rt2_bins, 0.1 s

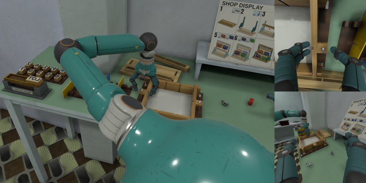R 456 -165 247, 35 93 -7, 94 -35 -1, 126, tips 0 -75 146, 12 74 147, -12 74 147. L 446 318 68, -1 0 -100, -15 99 0, 55, tips 0 36 145, 12 -35 147, -12 -35 147. Base. Camera -293 57 691, 72 29 -63, 40 -91 5

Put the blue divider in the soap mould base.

0 128 128 128 128 128 128 0 128 128 128 128 128 128 128 128 128 128 131 136 128 128 128 147 128 126 128 128 130 128 128 130 128 128 128 128
